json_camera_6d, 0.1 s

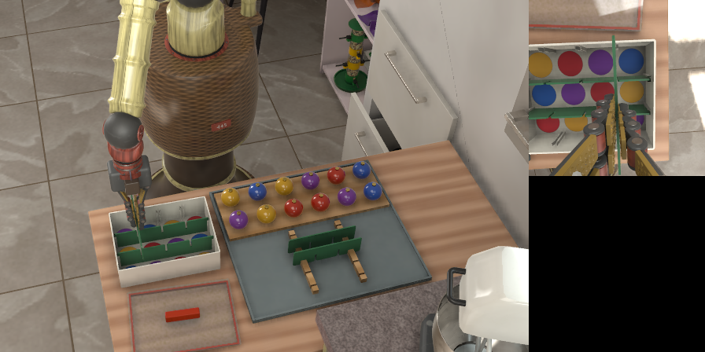R -304 102 1844, -1 72 69, -97 17 -19, 2. Base. Camera 1557, 3 -68 -73
{"arm": {"position": [-0.304, 0.102, 1.844], "rotation": [0.255, 0.671, -0.696, -0.967, 0.166, -0.194], "gripper": 0.002}, "base": [0.000, 0.000, 0.000]}

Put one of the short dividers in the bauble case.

{"arm": {"position": [-0.304, 0.107, 1.850], "rotation": [0.255, 0.671, -0.696, -0.967, 0.166, -0.194], "gripper": 0.000}, "base": [0.000, 0.000, 0.000]}
